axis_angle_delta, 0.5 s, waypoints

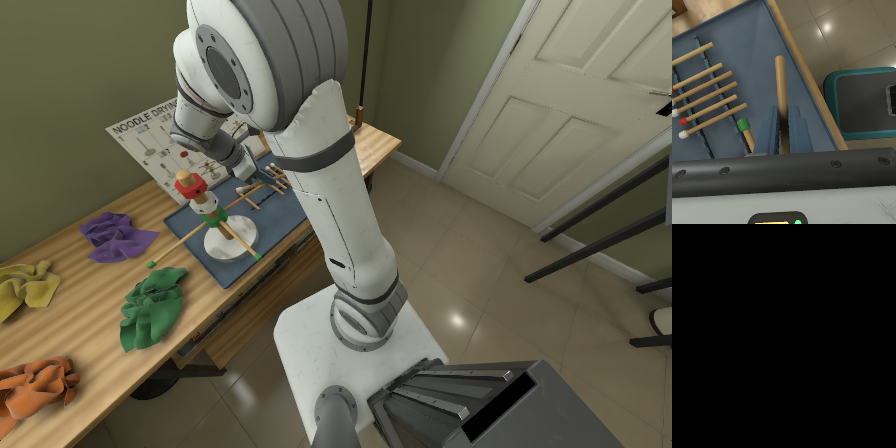R 490 64 201, 1 -50 -86, -100 0 -1, 9. Base. Camera -15 117 673, 48 -26 -84, -47 -88 0

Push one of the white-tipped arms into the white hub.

position: -10.4 10.4 2.2; rotation: -0.04 -0.01 1.00 45.6; gripper: 0.7
base: 0.0 0.0 0.0
